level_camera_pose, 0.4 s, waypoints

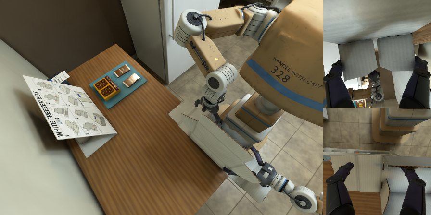R 173 694 310, 8 99 7, 66 0 -75, 116, tips 0 -66 146, 0 67 146. L 278 703 104, -64 38 67, -75 -11 -65, 126, tips 0 88 137, 0 -82 140. Base. Camera 1574, -7 89 45, 100 8 0
R543674328508599507566500425116t500500500i500500500 L570676276436538567425489435126t500500500i500500500 B500500500

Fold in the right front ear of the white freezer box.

R532674329505600505566500425115i500499500 L570676276436538566426488434126t500493504i500510505
